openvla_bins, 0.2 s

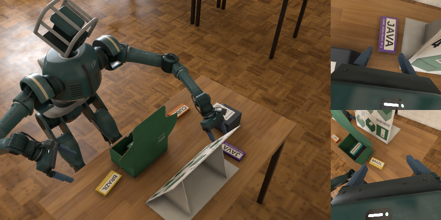R -346 206 1295, 73 45 52, 10 68 -72, 110. L 263 134 1702, 43 86 27, -70 51 -50, 74. Base. Camera 1331, 0 -72 -70

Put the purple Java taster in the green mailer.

128 128 128 128 128 128 255 136 142 129 128 128 128 171 128 128 128
